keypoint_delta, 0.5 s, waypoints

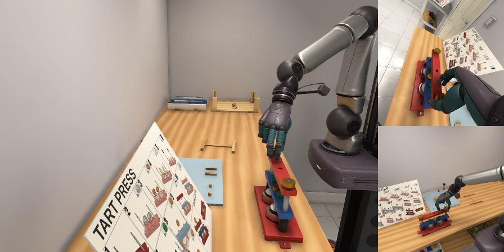R 253 329 747, 0 100 0, -52 0 -85, 46, tips 17 16 125, 24 77 125, 6 77 125, -10 40 66, -22 39 60. Base. Camera 488, 0 32 95, 100 0 0

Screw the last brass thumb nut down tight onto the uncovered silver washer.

R496500515501500500501500500t498500500i500499500m500500500r500500500l500499499 B500500500
